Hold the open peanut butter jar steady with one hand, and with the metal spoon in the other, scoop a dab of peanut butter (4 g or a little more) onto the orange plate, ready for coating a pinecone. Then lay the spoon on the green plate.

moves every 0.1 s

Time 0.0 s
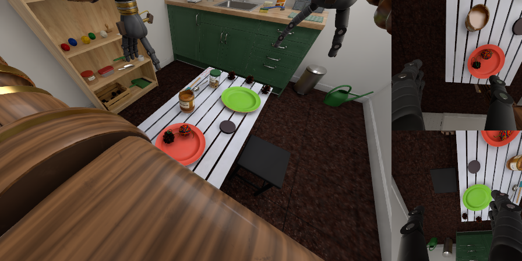C554 R583540360500600500418500557126t500425645i523574647m500574647r477574647e566511281 L448563385500600500582500443126t500576645i523426647m500426647r477426647e395502317

hold
hold
L499501500500501499500
L499502502500502499500
L498504503501503498500
L497505504501504497500
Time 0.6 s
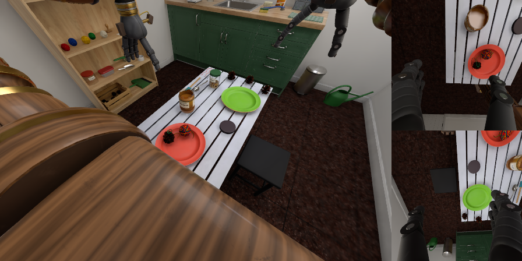C554 R583541360500600500418500557126t500425645i523574647m500574647r477574647e566511281 L447564386502600501581499441126t500576645i523426647m500426647r477426647e393505318

R500499499 L497507505501505496500
L497509507501506495500
L497511507502507495500
L498513508502508494500
L499515509502509493500
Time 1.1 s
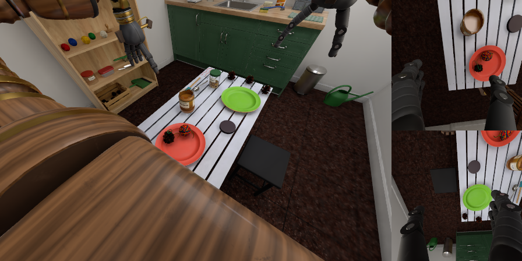C554 R583540360500600500418500557126t500425645i523574647m500574647r477574647e566511281 L446570390512599502572493431126t500576645i523426647m500426647r477426647e387517320

L500517510503509493500
L502518509504510493500
L504519509504511493500
L506520510504511493500
L508521510504511493500
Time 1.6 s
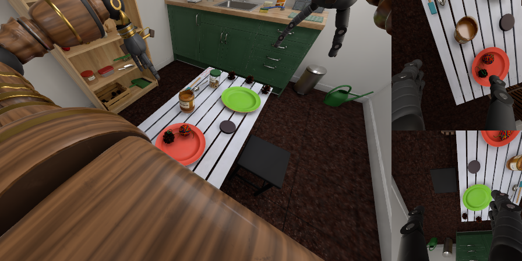C554 R583540360500600500418500557126t500425645i523574647m500574647r477574647e566511281 L448580395527596505555489418126t500576645i523426647m500426647r477426647e383538324

L510521509504511493500e500540506
L513521509505510492500e505545508
Re500500500 L516521509505510492500e507542507
L517521508505511493500
L518519507505510494500
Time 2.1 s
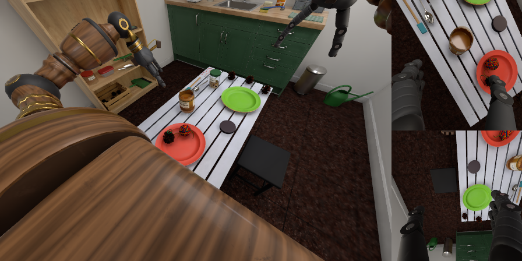C554 R583540360500600500418500557126t500425645i523574647m500574647r477574647e566511281 L456592400541591505535489407126t500576645i523426647m500426647r477426647e386561328

L520517506505509494500
L521516505505509494500
L520515505505508495500
L519513504505507495500
L518510502504506496500
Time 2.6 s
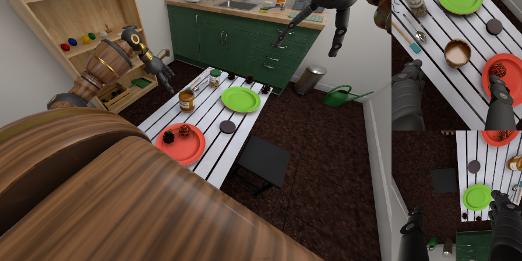C554 R583540360500600500418500557126t500425645i523574647m500574647r477574647e566511281 L467601403552585506518495402126t500576645i523426647m500426647r477426647e394578330

L516508502504505496500
L514507502503505497500
L511505501502504498500
L508503500502502498500
L504502500501501499500
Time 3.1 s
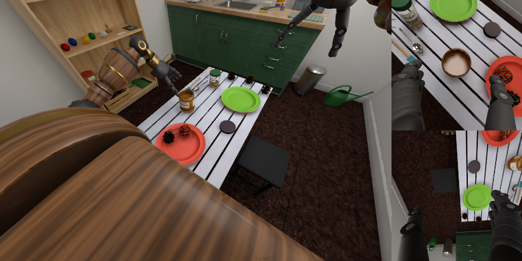C554 R583540360500600500418500557126t500425645i523574647m500574647r477574647e566511281 L474605404557582505510499401126t500576645i523426647m500426647r477426647e399585331

hold
hold
hold
L502509500t500495500i500505500m500505500r500505500
L505520501
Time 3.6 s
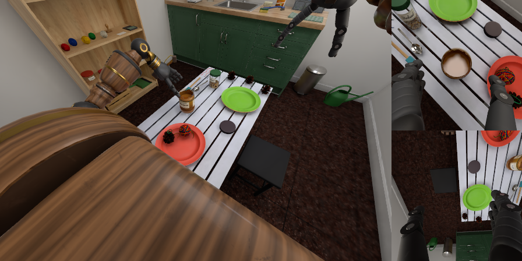C554 R583540360500600500418500557126t500425645i523574647m500574647r477574647e566511281 L475607404557582505510500400126t500575645i523427647m500427647r477427647e400586331

L510531502t500495500i500505500m500505500r500505500
L515537503501500500500t500499500i500499500m500499500r500499500
R500500500 L519535502t500492502i500504501m500504501r500504501
L519529502t500498500i500502500m500502500r500502500
L515520501t500493502i500505501m500505501r500505501
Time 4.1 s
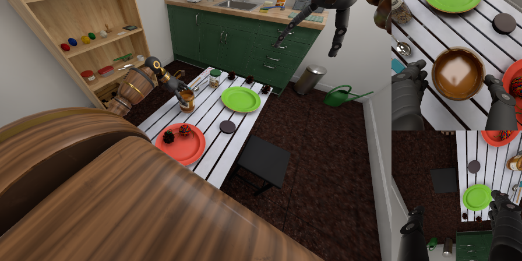C554 R583540360500600500418500557126t500425645i523574647m500574647r477574647e566511281 L484626405557582506509500400116t500567646i523434647m500434647r477434647e410600330

L509511500t500484503i500509502m500509502r500509502
L503505500t500498500i500501500m500501500r500501500
Lt500493501i500504501m500504501r500504501
Lt500510497i500495498m500495498r500495498
hold
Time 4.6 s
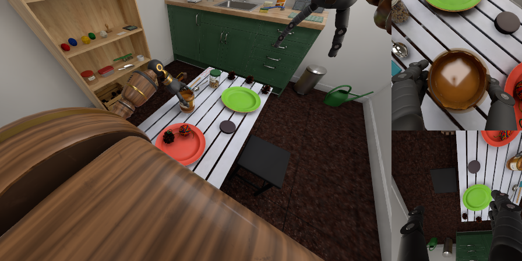C554 R583540360500600500418500557126t500425645i523574647m500574647r477574647e566511281 L486628406557582506510501400105t500560647i523437648m500437648r477437648e413603329

Lt500502497i500500498m500500498r500500498
Lt500496498i500503499m500503499r500503499
Lt500494499i500505500m500505500r500505500
Lt500496500i500505500m500505500r500505500
Li500506500m500506500r500506500
Li500505500m500505500r500505500
Lt500498500i500505500m500505500r500505500
Lt500497500i500506500m500506500r500506500
Lt500497500
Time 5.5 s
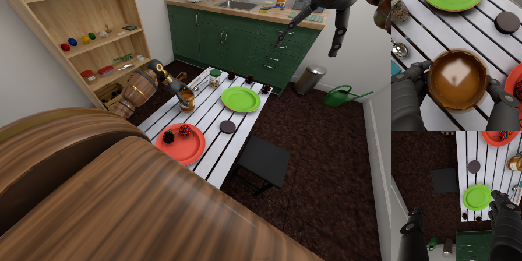C554 R583540360500600500418500557126t500425645i523574647m500574647r477574647e566511281 L486628405557582506510501400097t500560645i523445646m500445646r477445646e413603329

Lt500496500i500506500m500506500r500506500
Lt500496500i500506500m500501500r500506500
Lt500496500i500506500r500506500
Lt500501500i500506500r500501500
Lt500494500i500503500m500504500r500504500
Lt500479500i500510500m500512500r500511500
Lt500466497i500516499m500518500r500517499
Lt500462496i500519499m500520500r500520499
Lt500462494i500521498m500522499r500522498
Lm500523499
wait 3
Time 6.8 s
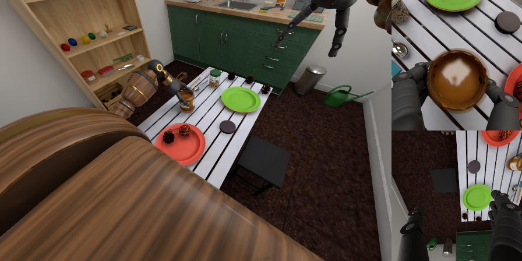C554 R583540360500600500418500557126t500425645i523574647m500574647r477574647e566511281 L486628405557582506510501400087t500554644i523453646m500449646r477452646e413603329

hold
hold
L500498500
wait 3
R500497499e500497500 L500496500
R500491499e500491500 L500490500e500491500
R500483499e500485500 L500481499e500483500
R500476499e502486502 L499474498e499478501
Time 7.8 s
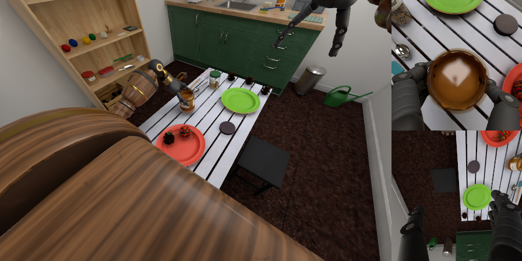C554 R583540359500600500418500557126t500425645i523574647m500574647r477574647e566510280 L486628405557582506510500400087t500554644i523453646m500449646r477452646e413601329

R500473498e501482502 L499469498e498475502
R500474499e500478500 L499471499e499476502
R500477499e500478500 L499475500e500477501
R500482500e500481501 L500480499e500479500
R500489500e498480498 L500487499e500486499
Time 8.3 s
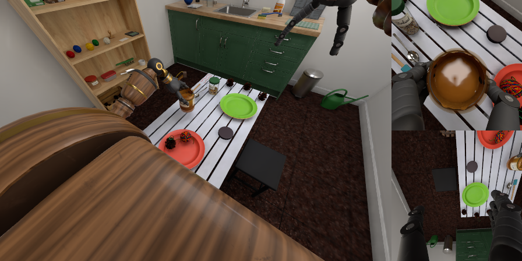C554 R583540360500600500418500557126t500425645i523574647m500574647r477574647e567512281 L486627405557582506510500400087t500554644i523453646m500449646r477452646e413602329

R500496499e498488497
hold
hold
hold
hold
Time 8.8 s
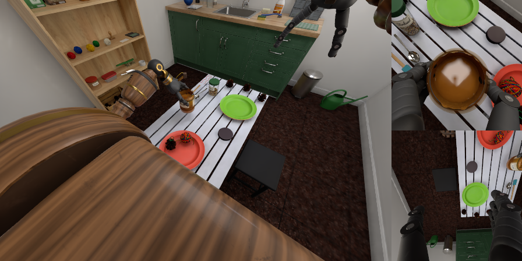C554 R583541360500600500418500557126t500425645i523574647m500574647r477574647e566511280 L486628405557582506510500400087t500554644i523453646m500449646r477452646e413603329

R506504502502502503500t500505500i500495500m500495500r500495500 L506497497500501500500
R513511506504505506500 L513497494
R522520511506507510500 L522497492500502500500
R526523513507508512500t500501500i500501500m500501500r500501500 L527496491500502500500
R523520510506507510500t500508502i500496501m500496501r500496501e524535507 L523496492500502500500
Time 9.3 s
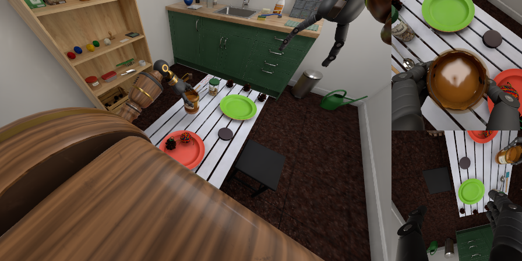C554 R590547364489599507423487563121t500430645i523569647m500569647r477569647e575517281 L493628403557582504507500400087t500554644i523453646m500449646r477452646e420607330

R516515506504506506500t500502500i500498500m500498500r500498500e518535506 L515497493
R510511504504505505500t500507502i500496501m500496501r500496501 L511496495
R509510504504505505500t500498499i500500499m500500499r500500499 L511496495500501499500
R514515505504506506500t500506501i500497500m500497500r500497500 L515496494500502500500
R521524506505508510500t500499500i500501500m500501500r500501500 L523497491500502500500
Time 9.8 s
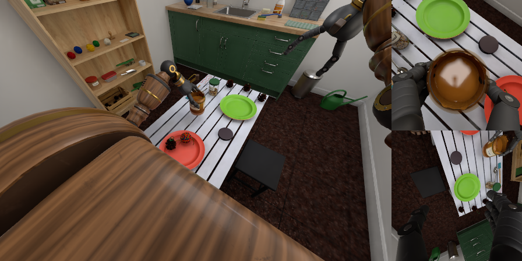C554 R599556368477596518435471570114t500434646i523566647m500566647r477566647e583532283 L503627400557582503504500400087t500554644i523453646m500449646r477452646e428611330

R526531507506511512500t500497498i500501499m500501499r500501499 L529497489500502500500
R527533506506512513500t500496498 L531496489500502500500
R524534504506512513500 L530496489500503500500
R520535502505512512500i500501500m500501500r500501500 L529496489
R518537501505512513500 L529496489500502500500
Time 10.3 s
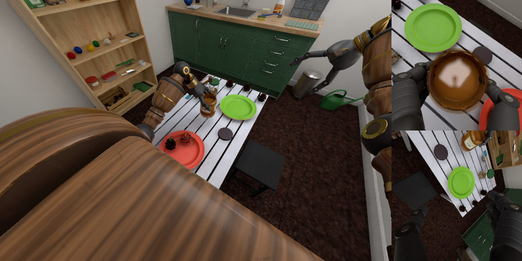C554 R612575372461585535461451578117t500432645i523566646m500566646r477566646e594551280 L519627394557582500500500400087t500554644i523453646m500449646r477452646e444616328

R517537499505512513500 L529496489500503500500
R515538497504512513500 L529497490500503500500
R511537496503512514500 L528499490500502500500
R508537494503512514500 L526500490500502499500
R505537493502511514500 L525501490500502499500
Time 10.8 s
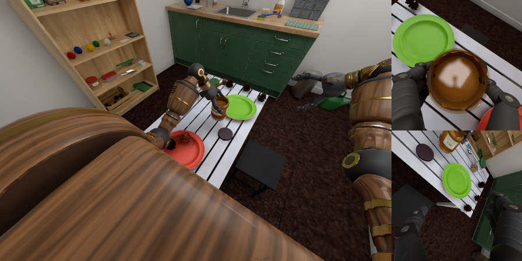C554 R618594371451572549491440579118t500432645i523567647m500567647r477567647e599574272 L534627389557582497496500400087t500554644i523453646m500449646r477452646e460619326

R501537493502510515500 L525501490501502500500
R498535492502510515500 L525502490501502500500
R495534491501510515500 L525503490500502500500
R492532491501510516500 L524503491500502500500
R490531491500509516500 L524502491500502500500
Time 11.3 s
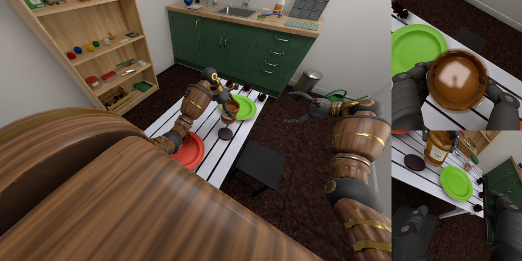C554 R617616367444554563528441575118t500432645i523567647m500567647r477567647e598595262 L550630383557582495491500400087t500554644i523453646m500449646r477452646e474620321

R487530490500508516500 L525502491500502500500
R485528490500508516500 L525502491500502500500
R484526491499507517500 L524503490500502500500
R483524491499507517500 L525502490500502499500
R482523491499507517500 L525502491500502499500
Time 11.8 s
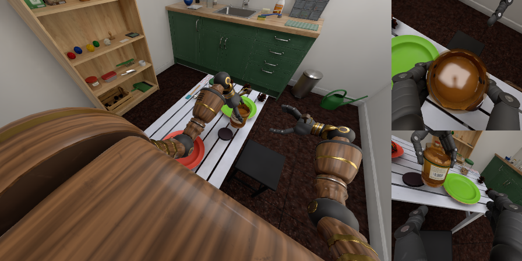C554 R609632362440536571556455570118t500432645i523567647m500567647r477567647e592611252 L564633378557582492487500401087t500554644i523453646m500449646r477452646e486618317

R481521491499506517500 L524502491500502500500
R480520491498506517500 L524502491501502500500
R480519491498506517500 L522502491501502500500
R480518492498505517500 L517500493
R480516492498505517500 L511499496500501500500
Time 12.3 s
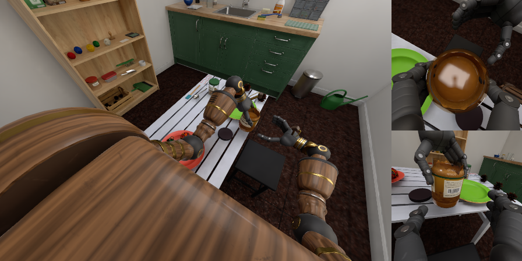C554 R598643358439518577575480563118t500432645i523567647m500567647r477567647e583622244 L577636374556582491484500401087t500554644i523453646m500449646r477452646e495615314

R479515493498505517500 L504499498
R479513497498505515500
R481509506499503510500 L499497499
R482505514500501505500
R482503519
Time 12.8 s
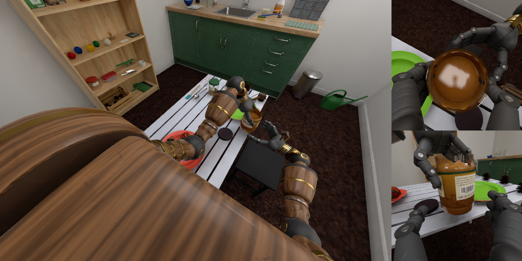C554 R588649360442506581581500558118t500432645i523567647m500567647r477567647e575626243 L578636373556582490483500401087t500554644i523453646m500449646r477452646e496615313

R483502522
R483500523
R484500521
R488501516
R492500510
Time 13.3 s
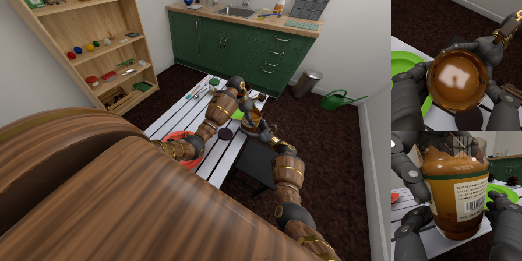C554 R579650372442506581581500558118t500432645i523567647m500567647r477567647e573620253 L578636373556582490483500401087t500554644i523453646m500449646r477452646e496614313

R497499504
hold
R499499499
hold
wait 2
R500498499
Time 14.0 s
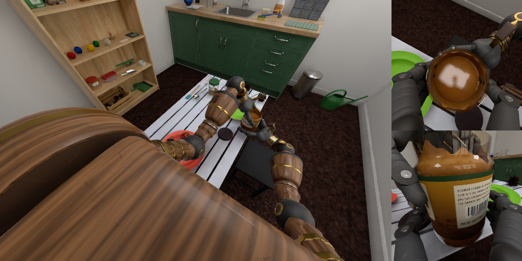C554 R578650373442507581581500558118t500432645i523567647m500567647r477567647e573619254 L578636373556582490483500401087t500554644i523453646m500449646r477452646e496614313

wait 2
R499499499t500503500i500498500m500498500r500498500
Rt500506500i500495500m500495500r500495500
Rt500505500
Ri500495500m500495500r500495500
Rt500502500i500495500m500495500r500495500
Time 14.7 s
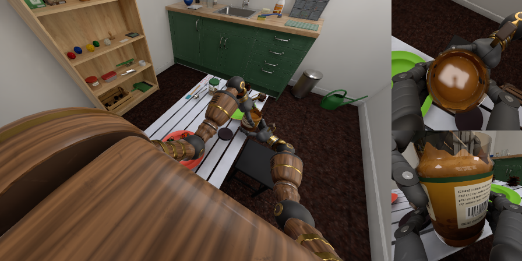C554 R578650373442507581581500558105t500437645i523560647m500560647r477560647e573619254 L578636373556582490483500401087t500554644i523453646m500449646r477452646e496614313

Ri500495500m500495500r500495500
Rt500502500i500495500m500495500r500495500
Rt500503500i500495500m500495500r500495500
Rt500503500i500495500m500495500r500495500
Rt500504500i500495500m500495500r500495500 Lt500462495m500522499
Rt500504500i500495500m500495500r500495500
Rt500504500i500501500m500499500r500495500
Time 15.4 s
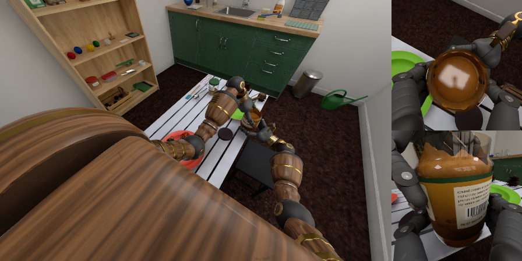C554 R578650373442507581581500558093t500442645i523553647m500553647r477553647e573619254 L578636373556582490483500401087t500554644i523453646m500449646r477452646e496614313

Rt500504500i500501500m500501500r500501500
Rt500504500m500501500r500501500
Rt500505500
hold
Rt500504500
hold
Rt500501500i500498500m500498500r500498500
Rt500515500i500490501m500490501r500490501
Rt500528497i500483500m500483500r500483500
Rt500535495i500480500m500480500r500480500
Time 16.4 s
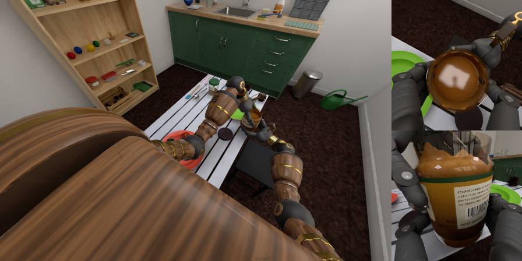C554 R578650373442507581581500558085t500449645i523553647m500552647r477552647e573619254 L578636373556582490483500401087t500554644i523453646m500449646r477452646e496614313

hold
Rt500535494i500481499m500480499r500480499
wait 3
L500499500t500476500i500513500m500513500r500513500
Lt500496500i500502500m500502500r500502500
Lt500501500i500499500m500499500r500499500
L499498499t500502500i500497500m500497500r500497500
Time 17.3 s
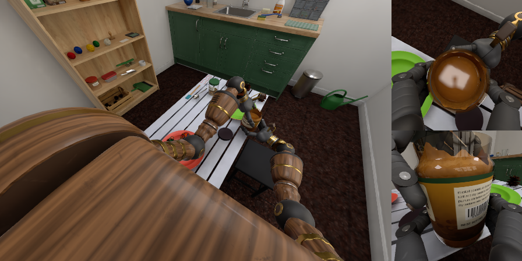C554 R578650373442507581581500558083t500450645i523552647m500551647r477551647e573619254 L579636373556582490483500401090t500556644i523452647m500448646r477451646e496614313

L499498499t500503500i500496500m500496500r500496500
Lt500504500i500492500m500494500r500493500
Lt500512500i500485500m500487500r500486500
Lm500489500r500487500
Lt500507500i500491500m500494500
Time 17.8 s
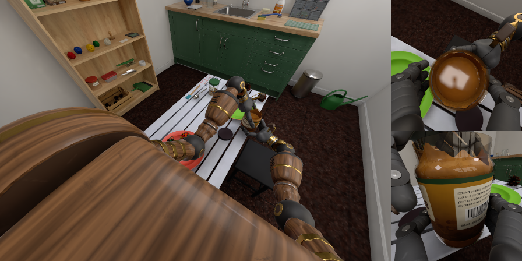C554 R578651373442507581581500558083t500450645i523552646m500551647r477551647e573619254 L578636373556582490483500401114t500567644i523437647m500435647r477437647e496614313

hold
Lt500499501r500499500
hold
hold
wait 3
L493490500
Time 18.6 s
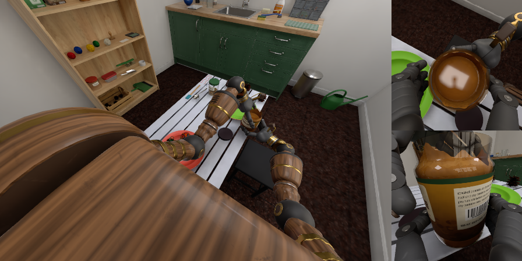C554 R578650373442507581581500558083t500450645i523552646m500551647r477551647e573619254 L578636373556582490483500401114t500567645i523435647m500435647r477435647e496614313

L486479502
L478468503
L473462504499500499500
L474465508497499498500
L477473512493497497500
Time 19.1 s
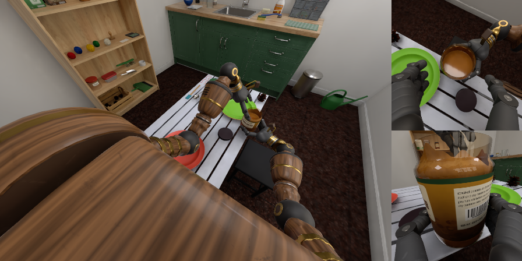C554 R578650373442506581581500558083t500450645i523552646m500551647r477551647e573619254 L567620376558581490484499401114t500567645i523435647m500435647r477435647e490614320

L480484515488496495500
L483493517485495493500
L484496516484494493500
L484496514484493493500
R500498499 L485495512485493492500
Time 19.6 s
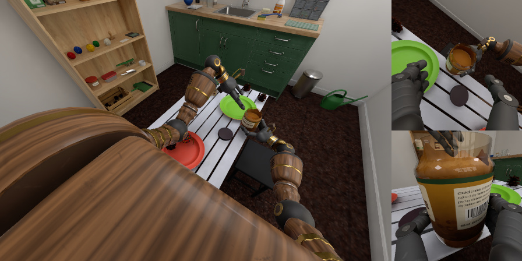C554 R578650373442507581581500558083t500450645i523552646m500551647r477551647e573619254 L558615384568569476493473404114t500567645i523435647m500435647r477435647e477609331

L485495510485494492500
L484495509484494493500
L484494509484493493500
L485494508484493493500
L485493508484494492500
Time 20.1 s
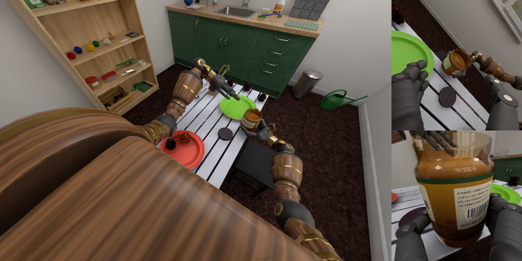C554 R578650373442507581581500558083t500450645i523552646m500551647r477551647e573619254 L550612390580550467499445416114t500567645i523435647m500435647r477435647e466608336

L484493508484494492500
L484493508484493493500
L485493508485493493500
L485492508485493492500
L485492509484493492500
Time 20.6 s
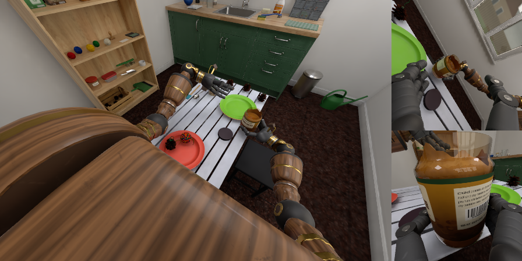C554 R578650373442507581581500558083t500450645i523552646m500551647r477551647e573619254 L541607395590527466499423437114t500567645i523435647m500435647r477435647e456608337

L485493509484494493500
L485493509485494493500
L486493509485493492500
L486493510484493492500
L485493510484493493500
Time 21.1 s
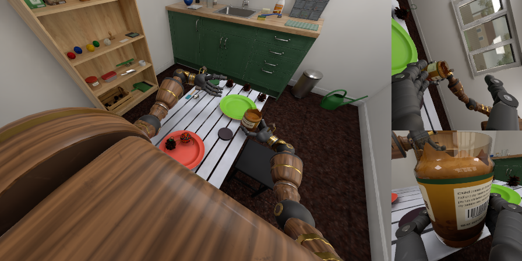C554 R578650373442507581581500558083t500450645i523552646m500551647r477551647e573619254 L533603401596504473494407463114t500567645i523435647m500435647r477435647e449609336

L486494511484493493500
L486494511484493492500
L487494511484493492500
L487496511484493493500
L488496512485493493500
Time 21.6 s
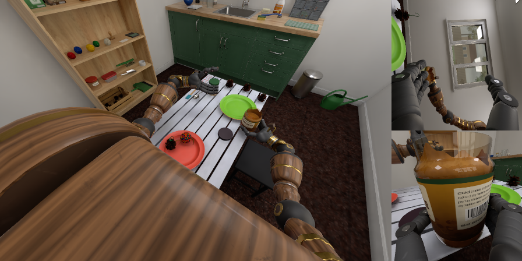C554 R578650373442507581581500558083t500450645i523552646m500551647r477551647e573619254 L526600408598485488484402492114t500567645i523435647m500435647r477435647e442611333

L489497512485494492500
L489498512484494492500
L490499512484493493500
L491499512484493493500
L491500511485494494500
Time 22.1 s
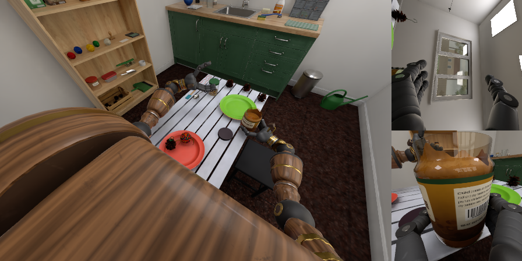C554 R578650373442507581581500558083t500450645i523552646m500551647r477551647e573619254 L521599415596472505472406516114t500567645i523435647m500435647r477435647e439614330

L495500506491497496500
hold
L500499499
hold
hold
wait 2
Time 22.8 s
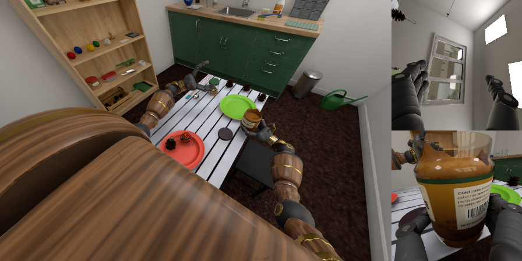C554 R578650373442507581581500558083t500450645i523552646m500551647r477551647e573619254 L519600418594468512466409526114t500567645i523435647m500435647r477435647e438615329

L499498498
hold
hold
hold
L497501505493497497500t500495500i500504500m500505500r500505500
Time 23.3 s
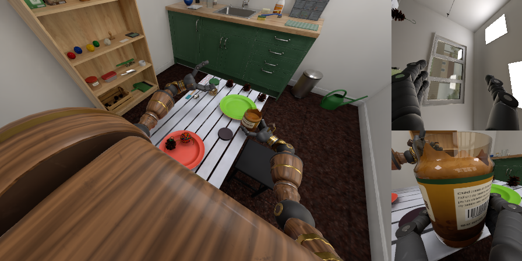C554 R578650373442507581581500558083t500450645i523552646m500551647r477551647e573619254 L519599418594468513466410527114t500567645i523435647m500435647r477435647e437615329

L494502511486494494500
L494503512484494493500i500504500m500505500r500505500
L495503511484494493500i500504500m500505500r500505500
L496504511484493493500t500499500i500504500m500505500r500505500
L497505510484493493500t500498500i500504500m500505500r500505500
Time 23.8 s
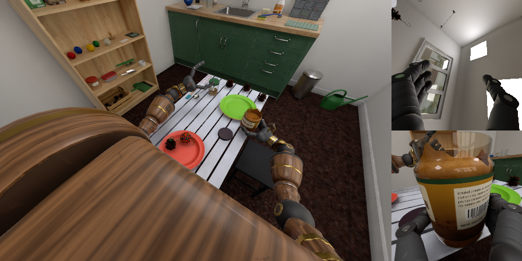C554 R578650373442507581581500558083t500450645i523552646m500551647r477551647e573619254 L516601425587464533452425546101t500562645i523441647m500443647r477442647e436618325

L497505509484494492500t500497499i500505500m500505500r500505500
L498505510484494492500t500497499i500505500m500505500r500505500
L499506510484493493500t500497499i500505500m500505500r500505500
L500506509484493493500t500496500i500505500m500505500r500505500
L500506508484493493500t500496500i500505500m500505500r500505500
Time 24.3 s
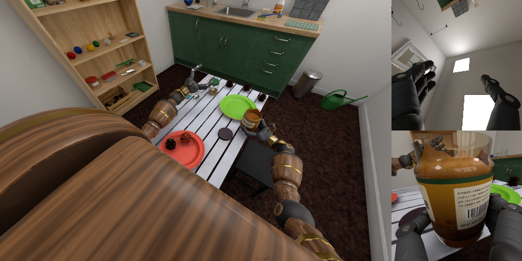C554 R578650373442507581581500558083t500450645i523552646m500551647r477551647e573619254 L515606432576467556435453559089t500557645i523448647m500450646r477450646e437621321

L500505507485493493500t500495500i500505500m500505500r500505500
L500504507485493492500t500495500i500505500m500505500r500505500
L501505507485492492500t500495500i500505500m500505500r500505500
L501505506485492492500t500495500i500505500m500505500r500505500
L500503506485492492500t500495500i500505500m500505500r500505500
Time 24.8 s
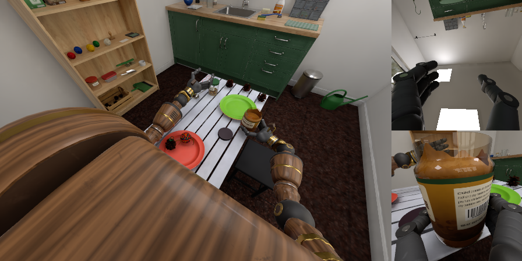C554 R578650373442507581581500558083t500450645i523552646m500551647r477551647e573619254 L515609436563475573423478560077t500552645i523455647m500457646r477456646e440625317

L499503506486492491500t500495500i500505500m500505500r500505500
L499502505486491491500t500495500i500505500m500505500r500505500
L499501505486491491500t500495500i500505500m500505500r500505500
L498501504487491491500t500495500i500505500m500505500r500505500
L498501504487491491500t500495500i500505500m500505500r500505500
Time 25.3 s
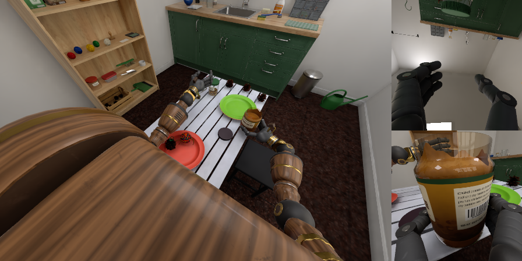C554 R578650373442507581581500558083t500450645i523552646m500551647r477551647e573619254 L514611440545489589412510546063t500545645i523462647m500464646r477464646e445627314

L498501504487490491500t500495500i500505500m500505500r500505500
L496501504487490491500t500495500i500505500m500505500r500505500
L496500503488490490500t500495500i500505500m500505500r500505500
L496500503488490490500t500495500i500505500m500505500r500505500
L496502503487491490500t500495500i500505500m500505500r500505500
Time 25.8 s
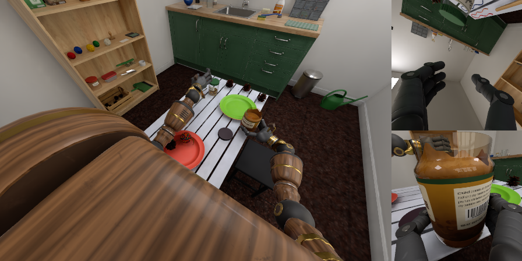C554 R578650373442507581581500558083t500450645i523552646m500551647r477551647e573619254 L512612443528503596409533526051t500539645i523468647m500470647r477470647e452627315

L495503503488491490500t500495500i500505500m500505500r500505500
L495503503488490490500t500495500i500505500m500505500r500505500
L496505503487491489500t500495500i500505500m500505500r500505500
L497505503487491489500t500495500i500505500m500505500r500505500
L496507503487491490500t500495500i500505500m500505500r500505500
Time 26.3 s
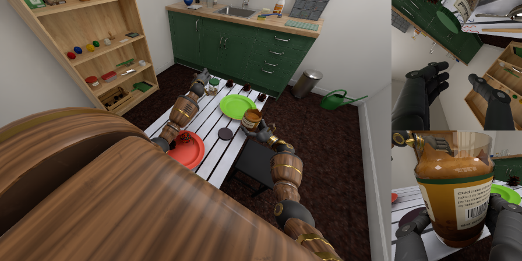C554 R578650373442507581581500558083t500450645i523552646m500551647r477551647e573619254 L510616445513525596417556496036t500532645i523476647m500478647r477478646e458625318

L496508504487492490500t500495500i500505500m500505500r500505500
L497511505487493489500t500495500i500505500m500505500r500505500
L498512505487493489500t500495500i500505500m500505500r500505500
L497514505486493489500t500495500i500505500m500505500r500505500
L497515505486494489500t500495500i500505500m500505500r500505500
